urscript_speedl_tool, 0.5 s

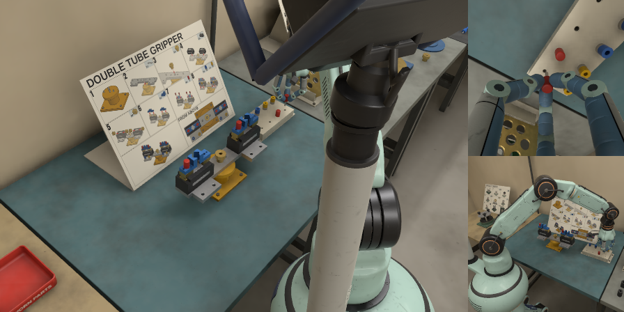R 224 803 1119, 0 100 0, -82 0 57, 8, tips 0 -11 146, 11 7 146, -10 6 146. Base. Camera 889, 6 69 72, 100 -8 0

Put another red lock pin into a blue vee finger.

speedl(in_tool([0.168, -0.001, -0.115, -0.01, 0.01, -1.33]), a=5)
rq_move(255)
set_thumb([0.000, 0.000, 0.000])
set_index([0.000, 0.000, 0.000])
set_middle([0.000, 0.000, 0.000])
set_base([0.000, 0.000, 0.000])
